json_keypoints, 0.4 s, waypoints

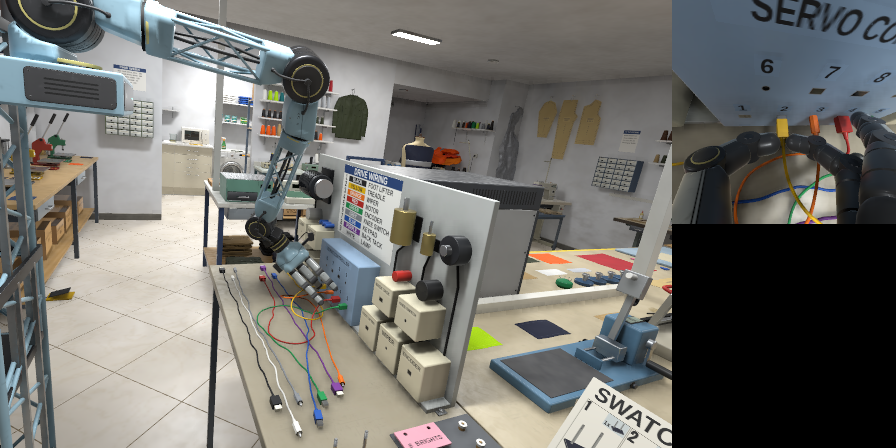R 714 86 66, 68 -20 -71, -12 -98 16, 6, tips 0 -17 159, 30 95 176, 0 13 163, -30 105 172. Base. Camera 230 -982 565, 43 87 -24, 90 -41 11
{"arm": {"points": [632.6, 109.4, 150.7, 716.0, 98.7, 64.0, 712.8, 73.0, 68.1], "thumb": [0.0, -17.0, 159.1], "index": [30.3, 94.8, 175.6], "middle": [0.0, 12.6, 163.0], "ring": [-30.3, 105.5, 171.9]}, "base": [0.0, 0.0, 0.000]}

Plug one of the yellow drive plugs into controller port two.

{"arm": {"points": [638.3, 110.7, 149.8, 721.2, 93.1, 64.2, 718.5, 73.6, 68.0], "thumb": [0.0, 3.7, 145.4], "index": [30.3, 94.4, 175.8], "middle": [0.0, -20.3, 137.2], "ring": [-30.3, 108.2, 170.1]}}
